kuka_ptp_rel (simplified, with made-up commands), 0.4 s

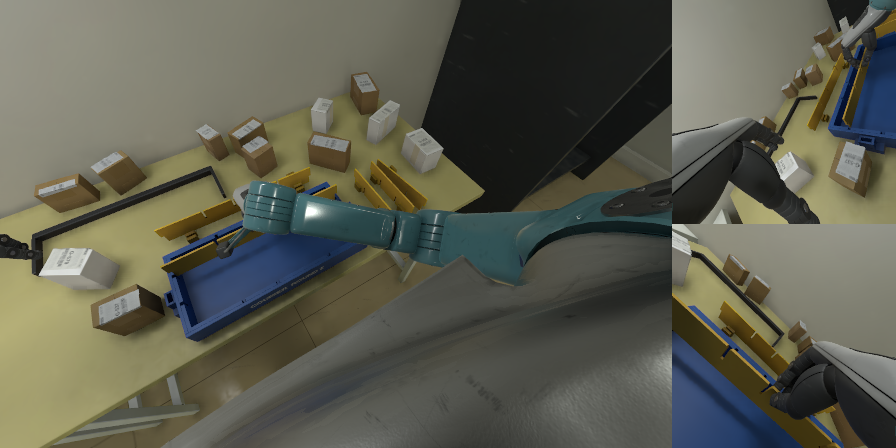R joints 33 15 -53 108 -2 -87 54, 471 -53 102, 9 1 -100, 100 2 9, 0, tips 15 39 124, 21 53 125, 4 53 125. L joints 28 55 -14 114 64 -77 0, 468 310 216, 0 0 -100, -86 50 0, 96, tips 15 12 123, 21 -106 124, 4 -106 125. Torso joints 363. Base. Head -31 58. Camera 109 -36 605, 45 -27 -85, -52 -86 0

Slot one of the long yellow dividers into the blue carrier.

R: PTP_REL {A1 -1.37, A2 0.43, A3 -0.48, A4 -2.06, A5 -0.93, A6 3.80, A7 0.59}
